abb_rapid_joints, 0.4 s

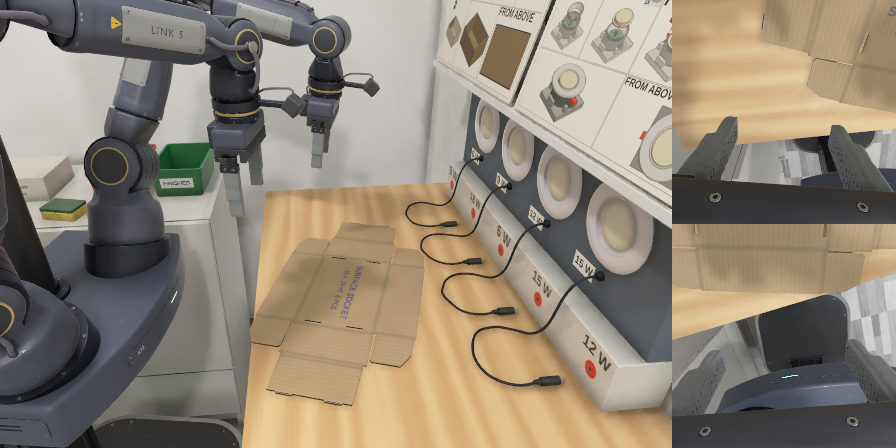R joints -46 27 3 93 -14 75 57, 346 47 202, 0 2 -100, -5 -100 -2, 100. L joints 5 18 8 89 -23 82 5, 439 278 181, -11 2 -99, -6 -100 -1, 75. Torso joints 480. Base. Camera 538 -608 517, -7 87 -49, 100 7 -1
T_ROB_R: MoveAbsJ [-45.8,26.9,2.8,93.1,-14.3,75.1,56.6], vmax, fine, tool0;
T_ROB_R: g_MoveTo 100.0;
T_ROB_L: MoveAbsJ [4.6,17.6,7.6,89.0,-23.1,81.9,5.3], vmax, fine, tool0;
T_ROB_L: g_MoveTo 75.0;
Set_torso [480.0];
Set_base [0.0,0.0,0.0];

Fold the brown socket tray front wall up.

T_ROB_R: MoveAbsJ [-46.6,31.1,2.1,102.3,-15.1,61.3,61.9], vmax, fine, tool0;
T_ROB_L: MoveAbsJ [-2.1,32.9,8.8,80.6,-24.2,80.8,12.9], vmax, fine, tool0;
Set_base [0.0,0.2,0.0];
